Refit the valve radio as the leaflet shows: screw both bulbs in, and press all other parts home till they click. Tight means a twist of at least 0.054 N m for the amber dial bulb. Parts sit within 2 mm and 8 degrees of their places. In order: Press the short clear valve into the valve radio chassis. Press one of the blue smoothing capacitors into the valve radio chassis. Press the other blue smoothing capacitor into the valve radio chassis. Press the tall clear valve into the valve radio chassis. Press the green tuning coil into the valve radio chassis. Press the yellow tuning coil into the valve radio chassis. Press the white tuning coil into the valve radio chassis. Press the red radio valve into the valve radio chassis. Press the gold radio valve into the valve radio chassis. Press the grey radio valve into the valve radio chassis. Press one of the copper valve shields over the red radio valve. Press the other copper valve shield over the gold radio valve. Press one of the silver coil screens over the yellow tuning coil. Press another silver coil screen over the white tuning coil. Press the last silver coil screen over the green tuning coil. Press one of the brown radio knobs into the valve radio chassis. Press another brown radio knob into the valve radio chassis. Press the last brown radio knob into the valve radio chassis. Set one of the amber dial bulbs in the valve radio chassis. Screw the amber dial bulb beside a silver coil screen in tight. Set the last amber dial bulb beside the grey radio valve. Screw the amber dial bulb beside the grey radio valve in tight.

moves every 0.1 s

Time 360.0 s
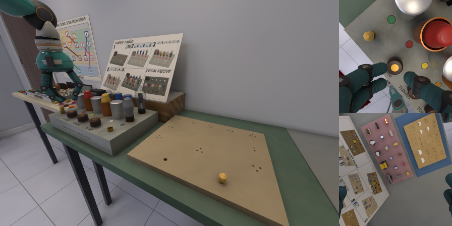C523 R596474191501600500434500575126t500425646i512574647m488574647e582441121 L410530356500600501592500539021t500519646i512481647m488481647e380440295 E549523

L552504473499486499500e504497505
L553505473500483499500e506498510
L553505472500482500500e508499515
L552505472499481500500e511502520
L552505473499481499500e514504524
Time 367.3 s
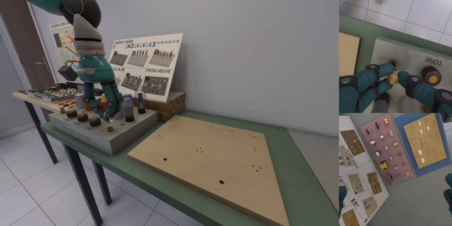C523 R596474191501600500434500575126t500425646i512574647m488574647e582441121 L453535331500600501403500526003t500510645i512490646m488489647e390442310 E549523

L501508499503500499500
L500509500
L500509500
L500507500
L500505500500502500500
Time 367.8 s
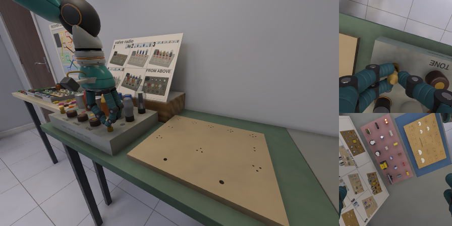C523 R596474191501600500434500575126t500425646i512574647m488574647e582441121 L453540331501600504403500526003t500510645i512491646m488490646e391442312 E549523

L500503501498513501500
L501502501497527502500
L502500501498541502500
L502500501499551501500
L502500501500556500500
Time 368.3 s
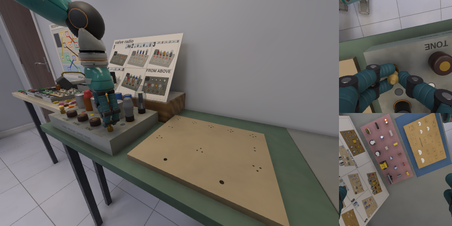C523 R596474191501600500434500575126t500425646i512574647m488574647e582441121 L453541332500600500426500568003t500511645i512491646m488490646e393442314 E549523

L503500500501556500500e499503501
L503500500501556500500
L503500500500556501500
L503500499500557501500
L503500499500556500500
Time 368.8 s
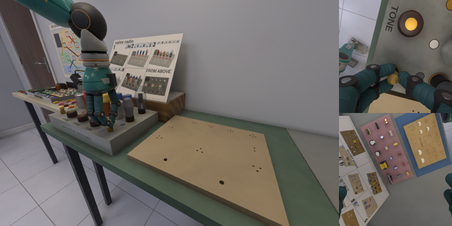C523 R596474191501600500434500575126t500425646i512574647m488574647e582441121 L454541332500600500523500597002t500511645i512491646m488490646e393443315 E549523

L503500498500557500500
L503500498501557500500
L503500497500557500500
L502500497500556500500e499503500
L502500497500557500500
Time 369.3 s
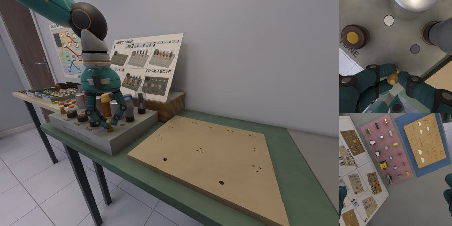C523 R596474191501600500434500575126t500425646i512574647m488574647e582441121 L455541331500600500599500516002t500510645i512491646m488490646e393443315 E549523

L501500497500556500500
L501500497500556500500
L500500497500557500500
L500500497500557500500
L499500497500556500500
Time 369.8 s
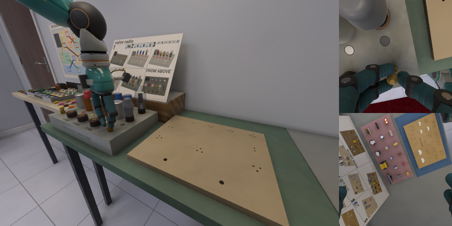C523 R596474191501600500434500575126t500425646i512574647m488574647e582441121 L455541330500600500562500422002t500510645i512491646m488490646e393442315 E549523

L499500498500556500500e497502498
L499500498500556500500
L499500499500557500500
L499500499500557500500
L499500499501556500500
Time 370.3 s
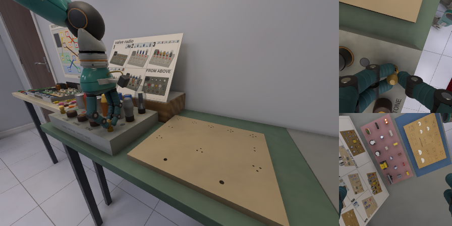C523 R596474191501600500434500575126t500425646i512574647m488574647e582441121 L454541330500600500471500404002t500510645i512491646m488490646e393442314 E549523

L499500500501555500500t500488495i500507498
L499500500500546500500
L500500500500534500500
L501500500500519500500
hold
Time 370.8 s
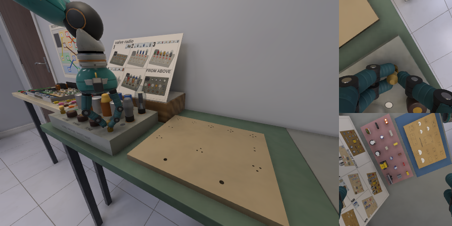C523 R596474191501600500434500575126t500425646i512574647m488574647e582441121 L453541330500600500410500456002t500510645i512491646m488490646e393442313 E549523

L501500499500501500500
hold
Lt500491496i500506498m500508497
L501500499500499500500t500497499i500502499m500503499
L501500499500498500500t500501500i500499500m500499500e498504500
Lt500502500i500498500m500498500
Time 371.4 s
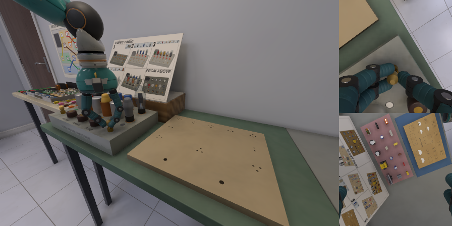C523 R596474191501600500434500575126t500425646i512574647m488574647e582441121 L453541331500600500410500457004t500511645i512490646m488489647e392442313 E549523

L500500499500496500500t500503500i500496500m500497500
L501500499500485500500t500504500i500495500m500495500
L501500499499473500500t500505500i500493500m500494500
L501500498499459500500m500494500
L501500499500449500500i500497500m500496500
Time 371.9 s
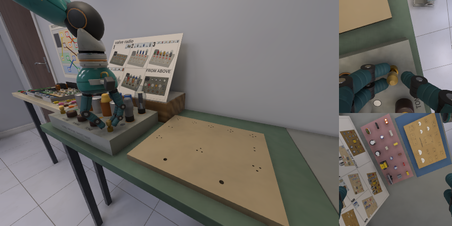C523 R596474191501600500434500575126t500425646i512574647m488574647e582441121 L454541330500600500434499425016t500516645i512484646m488483646e393442314 E549523

L502500499500445500500m500501500
L502500500500443499500m500502500
L502500500500443499500
L501500500500443500500e499503501
L502500501499443500500
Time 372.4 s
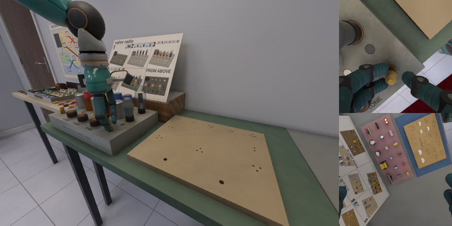C523 R596474191501600500434500575126t500425646i512574647m488574647e582441121 L455541330500600500524500403017t500517645i512483646m488483646e393443314 E549523

L502500502500443499500
L501501501500444499500
L501500501500444500500
L500500502499443500500
L500500502499443499500
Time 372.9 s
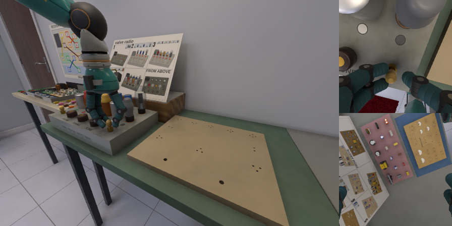C523 R596474191501600500434500575126t500425646i512574647m488574647e582441121 L455541331500600500599500485017t500517645i512483646m488483646e394443315 E549523

L500500502500442500500e498502500
L499500502500443500500
L499500502500444500500
L499500501500443500500
L499500501500444499500
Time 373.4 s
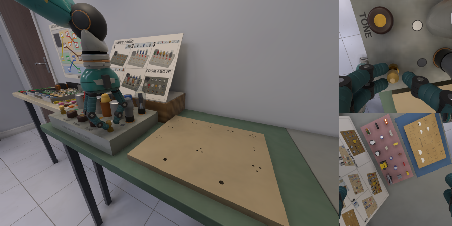C523 R596474191501600500434500575126t500425646i512574647m488574647e582441121 L455541332500600500559500581017t500517645i512483646m488483646e393443315 E549523

L498500501499443499500
L498500500499443500500e498502499
L498500500500443500500
L498500500500443500500
L498500499499443499500
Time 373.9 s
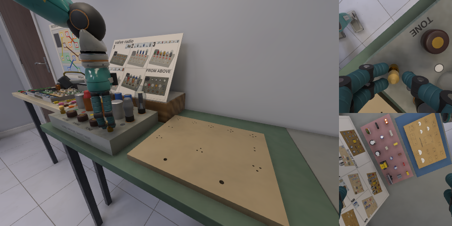C523 R596474191501600500434500575126t500425646i512574647m488574647e582441121 L454541332500600500457500590017t500517645i512483646m488483646e393443314 E549523

L499500499500443499500
L499500498500446500500
L499500498499454500500
L500500499499466500500e498503500
L500500500500481500500
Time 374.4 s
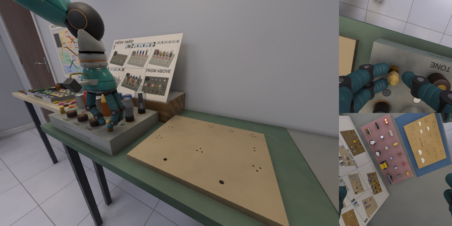C523 R596474191501600500434500575126t500425646i512574647m488574647e582441121 L453541331500600500402500521017t500517645i512483646m488483646e392443314 E549523

hold
hold
hold
L500500501500501500500t500495500i500504500m500505500
L500500501500502500500
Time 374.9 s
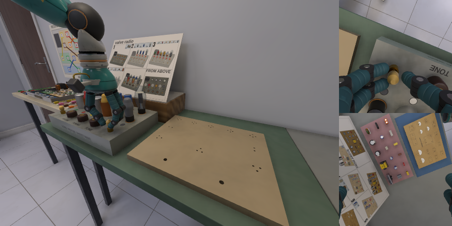C523 R596474191501600500434500575126t500425646i512574647m488574647e582441121 L453541331500600500401500516016t500517645i512483646m488484646e392443314 E549523

L500500501500503500500i500504500
L500500500500503500500t500495500i500504500m500505500
L500500500500503500500t500495500i500504500m500505500
L500500500500505500500t500501500i500504500m500501500
L500500501500514500500t500499499i500501500m500501499
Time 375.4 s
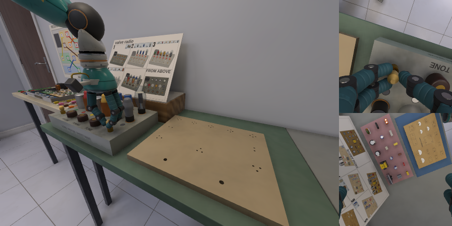C523 R596474191501600500434500575126t500425646i512574647m488574647e582441121 L453541331500600500403500526007t500512646i512488647m488489647e392443314 E549523

L500500501500527500500t500494497i500503498m500505498
L500500501500541500500t500488495i500506497m500508497
L501500501500551500500t500489496i500507497
L502500501501555500500
L502500501501556501500t500489496i500508497m500508497
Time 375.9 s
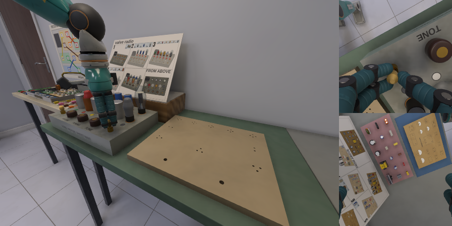C523 R596474191501600500434500575126t500425646i512574647m488574647e582441121 L454541332500600500457500590004t500510645i512489646m488490646e393442314 E549523

L502500500500556501500t500488495i500509497m500509497e500503502
L502500500500557500500t500488494i500510496m500510496
L502500500500557500500
L502500499501556500500m500509496
L502500499501557500500
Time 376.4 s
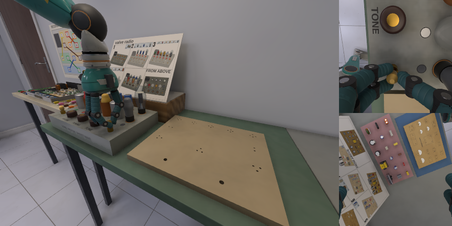C523 R596474191501600500434500575126t500425646i512574647m488574647e582441121 L455541332500600500559500581003t500510645i512489646m488490646e393443315 E549523

L502500499501557500500
L501500498501557501500
L501500498500557501500e499502501
L501500498500556500500
L500500499500556500500
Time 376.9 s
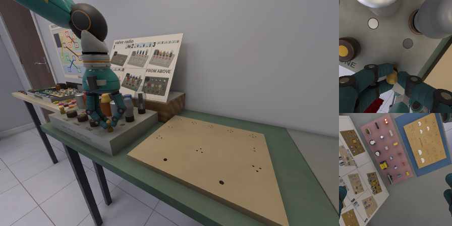C523 R596474191501600500434500575126t500425646i512574647m488574647e582441121 L455542331500600500599500487003t500509645i512489646m488490646e393443315 E549523

L500500499501557500500
L500500499501557500500
L499499499500556500500
L499499499500556500500e498502498
L499500500501557500500
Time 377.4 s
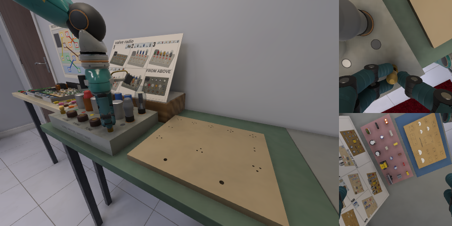C523 R596474191501600500434500575126t500425646i512574647m488574647e582441121 L454541330500600500535500406003t500509645i512489646m488490646e393443315 E549523

L499500500501557500500
L499499500500557500500
L499500501500557501500
L499500501500557500500
L499499501500555500500
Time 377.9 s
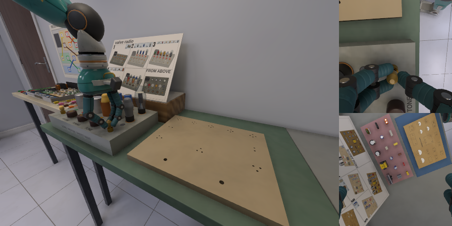C523 R596474191501600500434500575126t500425646i512574647m488574647e582441121 L453542330500600500435500424003t500510645i512489646m488491646e393442314 E549523

L500500501501546500500e498502499
L500500501501534500500
L500499500500519500500
hold
hold
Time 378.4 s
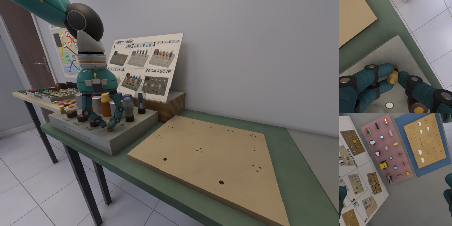C523 R596474191501600500434500575126t500425646i512574647m488574647e582441121 L453542331500600500409500458003t500510645i512489646m488491646e392442314 E549523

hold
Lt500491496i500507497m500506497
L501499500500499500500t500497499i500502499m500502499
L501499500500498500500t500501500i500499500m500499500
L501500500500496500500t500502500i500498500m500498500
L501500499500486500500t500503500i500497500m500497500
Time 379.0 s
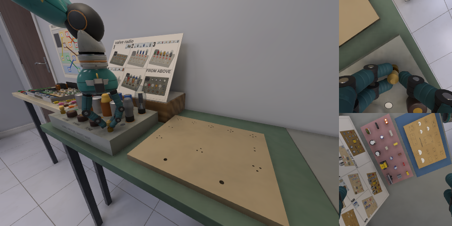C523 R596474191501600500434500575126t500425646i512574647m488574647e582441121 L453541331500600500412500452007t500512645i512488646m488489646e393442314 E549523

L501500499500473500500t500504500i500495500m500495500
L501500498500459500500
L501500498499449500500i500499500
L501500499499444499500t500502500i500499500m500498500
L501500500500443499500i500501500e499503500
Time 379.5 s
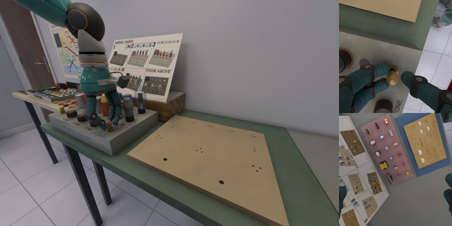C523 R596474191501600500434500575126t500425646i512574647m488574647e582441121 L454542330500600500480500402015t500516646i512484646m488484646e393442314 E549523

L502500500500442500500i500499500
L502500501500443500500
L501500501499443500500
L502499501500443499500
L501500501500443500500t500501500
